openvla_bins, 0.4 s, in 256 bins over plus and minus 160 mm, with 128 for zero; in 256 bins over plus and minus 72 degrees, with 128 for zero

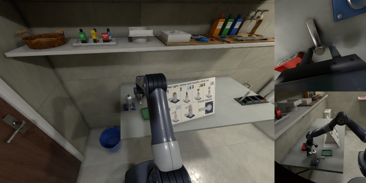R 22 50 942, -2 62 79, -99 9 -10, 54. Base. Head -12 40. Camera 667, 0 -76 -65

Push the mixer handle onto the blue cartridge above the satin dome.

128 128 128 128 128 129 12 128 128 128 128 128
